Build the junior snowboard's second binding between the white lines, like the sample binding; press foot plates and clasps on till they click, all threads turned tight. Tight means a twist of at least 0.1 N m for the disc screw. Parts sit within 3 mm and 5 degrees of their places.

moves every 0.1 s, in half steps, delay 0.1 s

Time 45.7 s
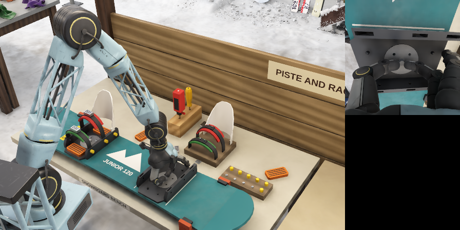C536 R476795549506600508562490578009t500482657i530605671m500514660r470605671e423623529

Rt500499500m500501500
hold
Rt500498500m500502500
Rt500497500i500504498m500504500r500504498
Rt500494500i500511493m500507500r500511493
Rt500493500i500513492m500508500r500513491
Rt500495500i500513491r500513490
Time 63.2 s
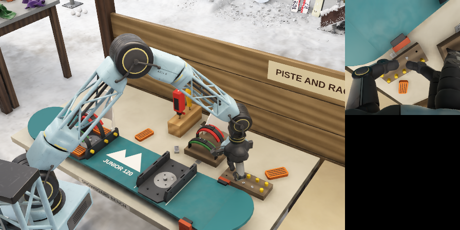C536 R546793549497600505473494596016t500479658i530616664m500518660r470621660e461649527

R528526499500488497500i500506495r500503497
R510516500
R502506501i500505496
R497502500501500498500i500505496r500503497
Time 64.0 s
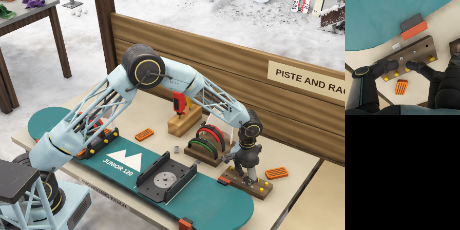C536 R553799548498600505462495592016t500479658i530623658m500518660r470619662e468656526

R502510501r500503497
R500520503r500507494
R500530503500498500500
R500534503
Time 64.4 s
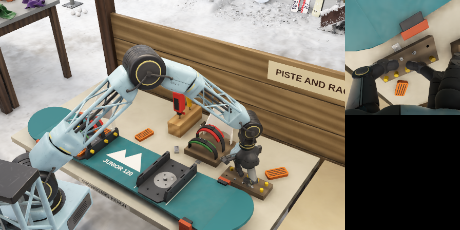C536 R553801549498600505462495592016t500479658i530624658m500518660r470618663e469658526

R499526502
R499514502
R497506500
hold
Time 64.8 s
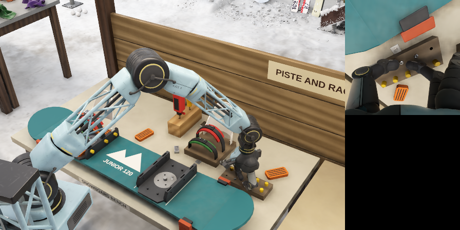C536 R553806549498600505461495592015t500480657i530624658m500518660r470625657e471660527

R499506502502500501500
hold
hold
R499504502t500499502
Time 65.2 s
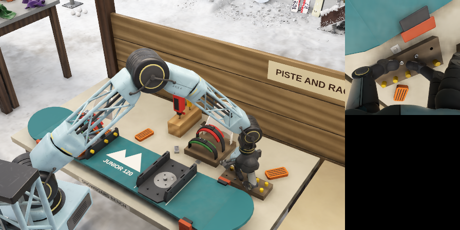C536 R553806549498600505461495592015t500480657i530624658m500518660r470625657e471660527

R499502502t500500501m500498500
Rt500504501m500495500
hold
Rm500495500
Rt500503501m500495500
Rt500503501m500495500
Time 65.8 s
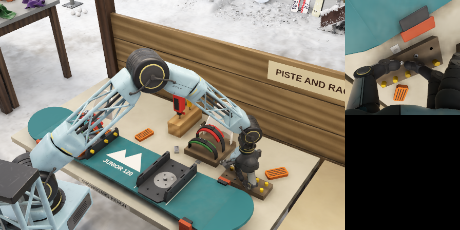C536 R553806549498600505461494592007t500483657i530624658m500514660r470625657e471660527

Rt500503501m500495500
Rt500499500m500498499
Rt500501498i500498502m500497497r500497503
Ri500495504r500494505
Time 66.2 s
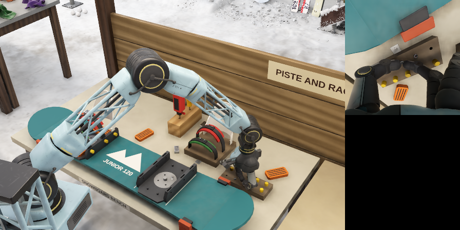C536 R553806549498600505461494592004t500484658i530624658m500511661r470625657e471660527

Rt500503499i500494505m500496498r500493506
R498500499i500495504r500494505
R498496499i500494504r500494505
R498492499
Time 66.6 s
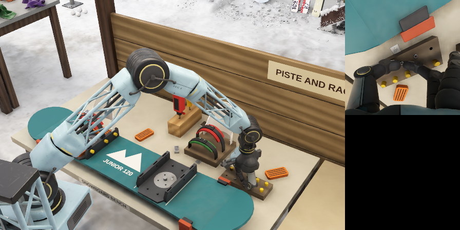C536 R553806549498600505461494592004t500484657i530618663m500511660r470618663e471660527

R500484500i500495504r500498502
R500476500i500494504
R500474500
R500476500i500498501
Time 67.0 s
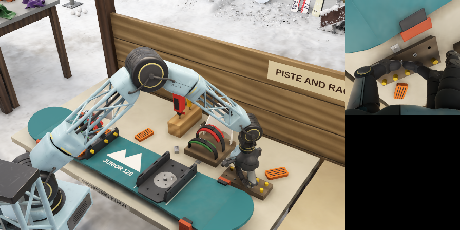C536 R553803549498600505461494592003t500484658i530612667m500511660r470614666e470659526

R500482500i500499501
hold
hold
Ri500500499
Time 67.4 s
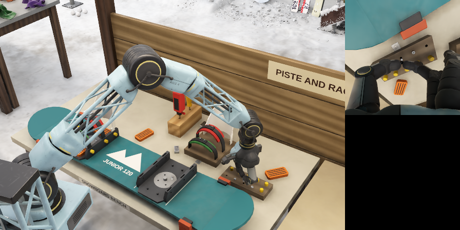C536 R553799549498600505461494592003t500484658i530609669m500511660r470613667e469657525

hold
R497498500
R490492503500504500500i500499500
R479482501500508500500e477480510
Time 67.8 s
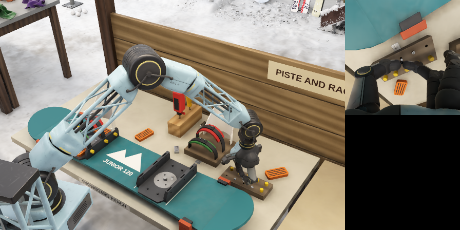C536 R553799549498600505461494592003t500484658i530609668m500511660r470613667e469657525

R459466504500516500500
R439450506500524500500
R415440508500532500500
R396438510502540501500
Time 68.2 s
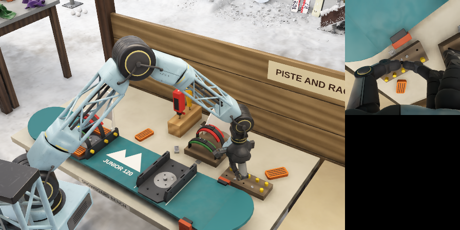C536 R544792550499600506474494596003t500484658i530607669m500511660r470613667e461649527

R382444512502546501500
R376452510502548501500
R370464511502548501500
R369472512502550501500
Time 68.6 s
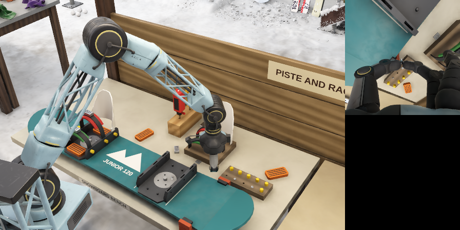C536 R520781552501600508506492599003t500484658i530607669m500511660r470613667e442633527

R369486512502550501500e404450509
R372500512502550501500
R376518510500548500500
R386528510500544500500
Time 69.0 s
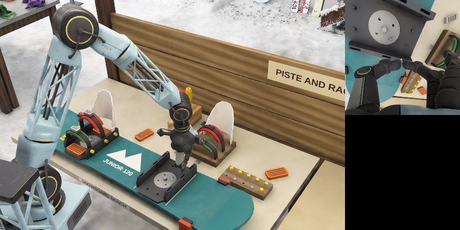C536 R496779554504599509537490593003t500484658i530607669m500511660r470613667e422622528

R407532509502536501500
R428532508500526503500
R458526503499516502500
R478518503500508500500
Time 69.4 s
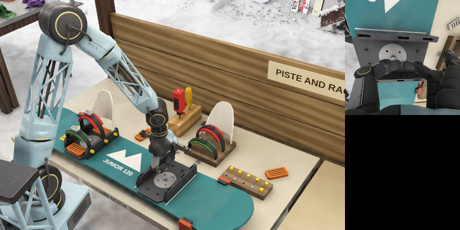C536 R476786555506599508561489579003t500484658i530607669m500511660r470613667e413619530

R493510502
R498506499
hold
hold
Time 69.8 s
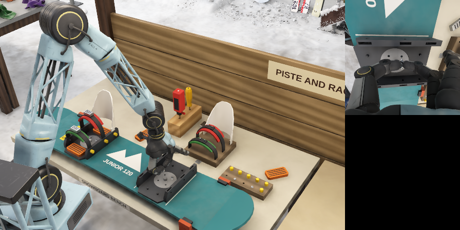C536 R474788556507599508563489577003t500484658i530607669m500511660r470613667e413620531

R500500500
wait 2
R500504500
R500510500
R502518501
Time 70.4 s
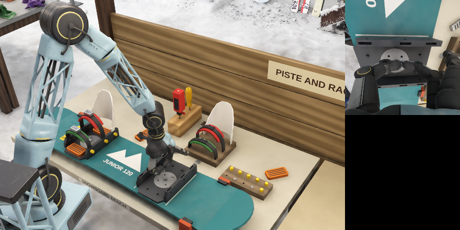C536 R474788556507599508563489577003t500484658i530607669m500511660r470613667e414620531

R502520501t500503498i500501500m500497499
R499518502
R499514502
R500512500
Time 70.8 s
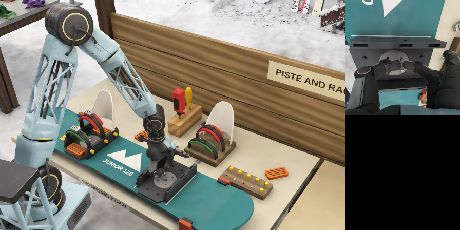C536 R474792556507599508563489577003t500484658i530608669m500511660r470613667e417622533

R500508500
R498506499
hold
hold
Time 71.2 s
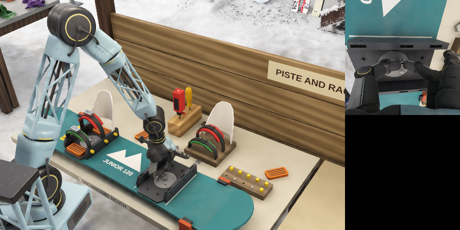C536 R474793556507599508563489577003t500485657i530608669m500511660r470613667e418623533

R498500499
R498496499
R500488500
R500482500
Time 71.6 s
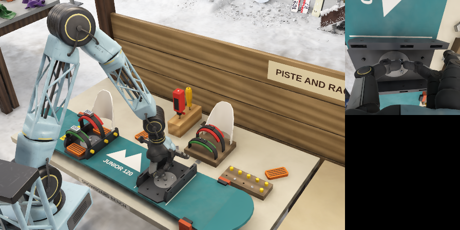C536 R474793556507599508563489577002t500485657i530608669m500511661r470613667e418622533

R500480500
R500482500
R500486500
R500492500
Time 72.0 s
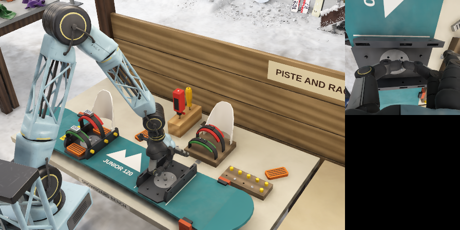C536 R474789556507599508563489577001t500486657i530608669m500510661r470613667e415621532

hold
hold
hold
R500502503
R502506504
